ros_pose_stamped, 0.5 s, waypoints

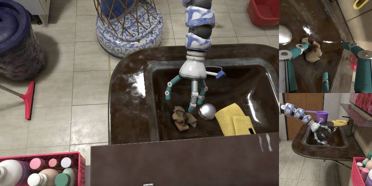R 781 -598 828, 45 -64 -62, -53 -75 39, 112, tips 0 -60 146, 52 30 146, -64 36 144. Camera 786 -920 1489, -21 33 -92, 76 65 6
pose: {position: {x: 0.7812, y: -0.5982, z: 0.8279}, orientation: {x: 0.880, y: -0.195, z: 0.320, w: 0.292}}
gripper: {position: 0.1123}
thumb: {thumb_x: 0.0000, thumb_y: -0.0595, thumb_z: 0.1463}
index: {index_x: 0.0516, index_y: 0.0302, index_z: 0.1463}
middle: {middle_x: -0.0638, middle_y: 0.0358, middle_z: 0.1435}

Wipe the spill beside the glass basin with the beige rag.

pose: {position: {x: 0.7482, y: -0.5538, z: 0.9232}, orientation: {x: 0.868, y: -0.194, z: 0.335, w: 0.312}}
gripper: {position: 0.1038}
thumb: {thumb_x: 0.0000, thumb_y: -0.0603, thumb_z: 0.1464}
index: {index_x: 0.0515, index_y: 0.0303, index_z: 0.1463}
middle: {middle_x: -0.0518, middle_y: 0.0298, middle_z: 0.1465}
